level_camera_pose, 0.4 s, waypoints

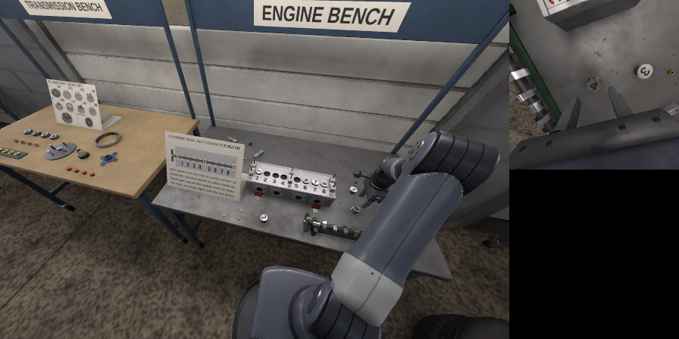R 496 677 410, -1 100 0, 25 0 97, 51. Base. Head 14 48. Camera 777, 0 75 66, 100 0 0
R624669352499600500525500597051 B500500500 E500500

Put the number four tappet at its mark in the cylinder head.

R625687352500600500525500597051
